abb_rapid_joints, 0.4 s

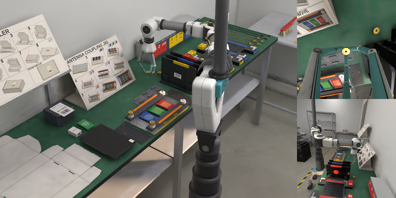R joints 76 73 -74 74 -95 88 -28, 533 -530 79, 1 0 -100, -88 -47 -1, 21, tips 0 -19 199, 14 8 199, -14 8 199. Torso joints 338. Base. Camera -358 1534 1368, 33 -77 -55, -92 -40 0
MoveAbsJ [76.2,72.8,-73.9,73.8,-95.0,88.5,-28.0], vmax, fine, tool0;
g_MoveTo 21.2;
Set_thumb [0.0,-18.7,198.8];
Set_index [13.9,8.1,199.3];
Set_middle [-14.1,8.0,199.4];
Set_torso [338.2];
Set_base [0.0,0.0,0.0];

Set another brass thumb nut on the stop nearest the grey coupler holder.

MoveAbsJ [73.8,78.3,-73.4,87.5,-93.7,88.2,-68.5], vmax, fine, tool0;
g_MoveTo 6.2;
Set_thumb [0.0,-13.0,197.4];
Set_index [6.0,3.0,196.3];
Set_middle [-6.3,3.1,196.6];
Set_base [0.0,0.1,0.0];
